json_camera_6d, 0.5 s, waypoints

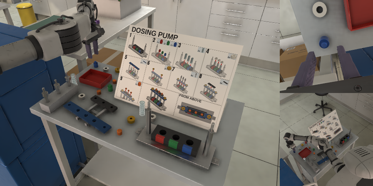R -228 -192 1085, 2 80 59, -47 53 -71, 38. Base. Camera 579, -1 -79 -61
{"arm": {"position": [-0.228, -0.192, 1.085], "rotation": [0.884, 0.264, -0.386, -0.467, 0.533, -0.706], "gripper": 0.038}, "base": [0.000, 0.000, 0.000]}

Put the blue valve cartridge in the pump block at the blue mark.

{"arm": {"position": [-0.224, -0.159, 1.113], "rotation": [0.883, 0.267, -0.386, -0.469, 0.537, -0.701], "gripper": 0.038}, "base": [0.000, 0.000, 0.000]}
